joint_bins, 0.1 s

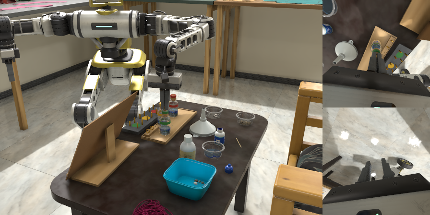R joints 74 77 -63 118 -88 102 -79, 361 -339 173, 1 0 -100, -86 -51 0, 30. L joints 96 50 -100 84 94 -85 -157, 506 296 120, 0 0 -100, -18 -98 0, 2. Torso joints 32. Base. Camera 1608 360 586, -92 -7 -39, -7 100 -1

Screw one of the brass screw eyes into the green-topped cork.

128 128 128 128 128 128 128 70 128 128 129 128 128 127 124 0 128 128 128 128
